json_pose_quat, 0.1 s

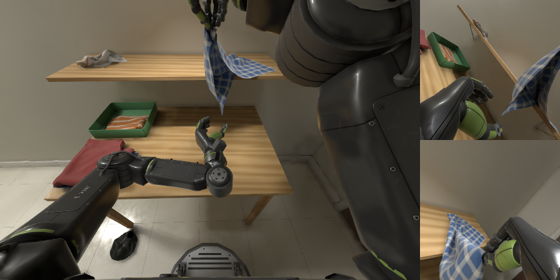R 594 1 556, 39 -27 -88, 65 -59 48, 0, tips 9 36 124, 18 48 124, 5 50 126, -12 47 122, -28 49 109. L 500 -22 283, 89 -46 -1, -46 -89 1, 51, tips 15 -13 124, 21 -80 126, 4 -80 125, -13 -80 122, -28 -83 109. Base. Head 0 46. Camera 104 0 604, 69 0 -72, 0 -100 0
{"right": {"position": [0.594, 0.001, 0.556], "rotation": [0.212, 0.883, 0.399, 0.128], "gripper": 0.000, "thumb": [0.009, 0.036, 0.124], "index": [0.018, 0.048, 0.124], "middle": [0.005, 0.050, 0.126], "ring": [-0.012, 0.047, 0.122], "little": [-0.028, 0.049, 0.109]}, "left": {"position": [0.500, -0.022, 0.283], "rotation": [0.167, 0.691, -0.165, 0.684], "gripper": 0.051, "thumb": [0.015, -0.013, 0.124], "index": [0.021, -0.080, 0.126], "middle": [0.004, -0.080, 0.125], "ring": [-0.013, -0.080, 0.122], "little": [-0.028, -0.083, 0.109]}, "base": [0.000, 0.000, 0.000], "head": [-0.001, 0.800]}

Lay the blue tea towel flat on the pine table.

{"right": {"thumb": [0.018, 0.060, 0.115], "index": [0.019, 0.035, 0.119], "middle": [0.005, 0.042, 0.122]}, "left": {"position": [0.513, -0.031, 0.284], "rotation": [0.159, 0.690, -0.158, 0.688], "gripper": 0.052, "little": [-0.028, -0.082, 0.109]}}
